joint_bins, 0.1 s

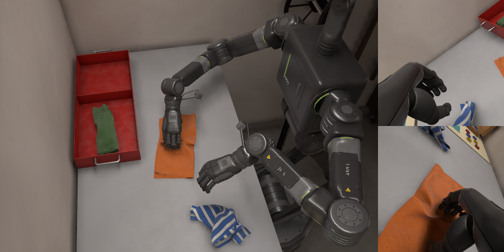R joints 47 28 -55 84 76 -66 -41, 476 -56 22, 0 3 -100, 18 98 3, 64, tips 15 7 124, 21 86 125, 4 86 125, -12 87 121, -28 89 109. L joints 91 72 -98 140 36 -74 83, 408 254 193, 21 1 -98, -97 -9 -21, 21, tips 15 -28 124, 21 -64 125, 4 -65 125, -12 -65 122, -28 -67 109. Torso joints 359. Base. Camera 572 825 1234, -10 -61 -79, -99 16 0

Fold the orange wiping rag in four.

129 128 128 128 128 128 129 170 128 128 128 128 128 128 128 128 128 128 128 128 128 128 128 128 128 128 128 128 128 128 57 128 128 128 128 128 128 128 128 128 128 128 128 128 128 128 128 128 128 128
